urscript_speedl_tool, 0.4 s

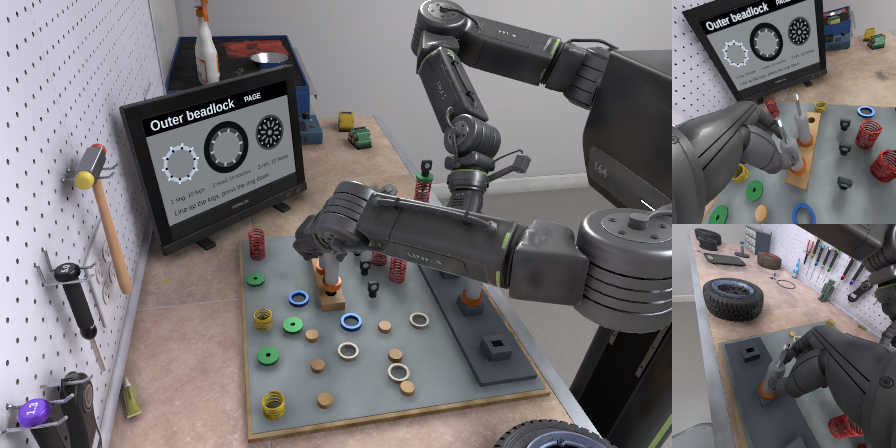R 237 482 599, 33 90 -27, -63 0 -78, 11, tips 13 23 105, 13 55 106, 6 38 52, -9 36 47, -18 35 43. L 8 482 621, 27 91 33, 78 0 -63, 9, tips 13 -24 104, 13 -54 105, 6 -38 52, -9 -36 47, -18 -35 43. Base. Camera 601, 2 57 82, 100 -3 0

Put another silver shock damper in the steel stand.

speedl(in_tool([-0.015, 0.005, -0.101, 0.02, 0.00, -0.01]), a=5) # right
rq_move(200) # right
set_thumb([0.000, -0.018, -0.001]) # right
set_index([-0.001, 0.017, -0.001]) # right
set_middle([0.000, -0.001, 0.005]) # right
set_ring([-0.001, 0.001, 0.003]) # right
set_little([0.000, 0.000, 0.003]) # right
speedl(in_tool([0.052, 0.163, -0.017, 0.00, 0.00, 0.00]), a=5) # left
rq_move(255) # left
set_thumb([0.000, 0.000, 0.000]) # left
set_index([0.000, 0.000, 0.000]) # left
set_middle([0.000, 0.000, 0.000]) # left
set_ring([0.000, 0.000, 0.000]) # left
set_little([0.000, 0.000, 0.000]) # left
set_base([0.000, 0.000, 0.000])
